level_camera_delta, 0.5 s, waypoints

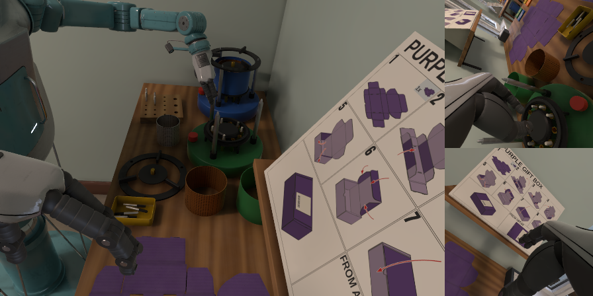R -112 266 161, 29 96 -3, 95 -29 -11, 96, tips 15 -12 123, 21 106 124, 4 106 125. L 11 498 850, 29 95 8, -27 0 96, 8, tips 15 -31 124, 15 -63 125, 7 -43 74. Base. Camera 710, 6 63 77, 100 -10 0

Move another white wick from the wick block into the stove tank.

R500500500 L369550636500442501501t499500500i500500500m500500500 B500500500
